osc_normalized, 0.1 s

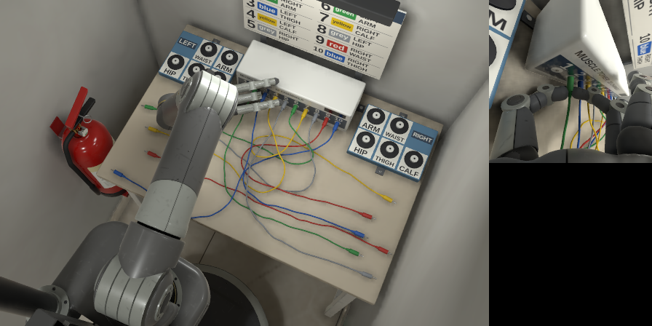R 708 140 41, 76 -46 -47, 7 -65 75, 4, tips 0 -16 156, 30 107 170, 0 12 159, -30 107 170. Base. Camera 61 -271 1470, 29 21 -93, 52 -85 -3

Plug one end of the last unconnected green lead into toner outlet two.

[0.010, -0.001, -0.003, 0.000, 0.000, 0.000, 1.00, 0.000, 0.000, 0.000, 0.000, -0.017, 0.009, 0.000, 0.000, 0.000, 0.000, -0.011, 0.007, 0.000, 0.000, 0.000]
